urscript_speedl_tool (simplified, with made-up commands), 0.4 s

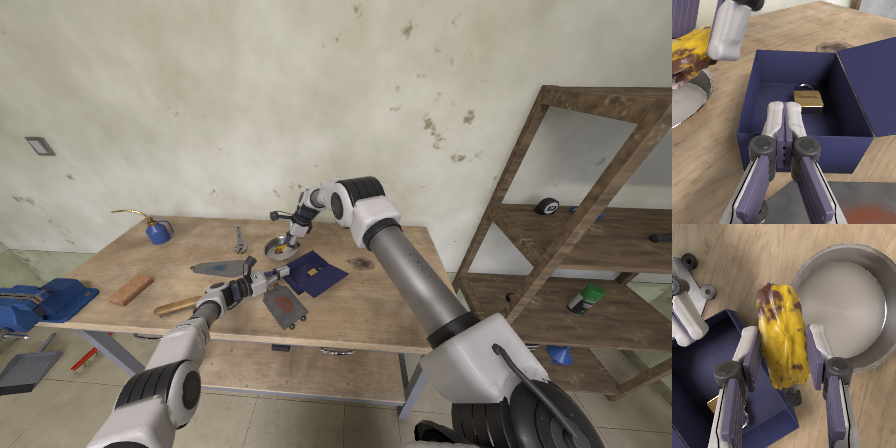R -184 559 646, -47 88 -1, -22 -11 97, 35. L -183 605 560, 75 18 64, 65 -1 -76, 0. Camera 675, 0 58 82, 100 0 0

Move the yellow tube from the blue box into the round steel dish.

right: speedl(in_tool([0.043, 0.088, 0.066, -0.33, -0.01, 0.63]), a=5)
right: rq_move(174)
left: speedl(in_tool([0.000, 0.000, 0.000, 0.00, 0.00, 0.00]), a=5)
left: rq_move(255)
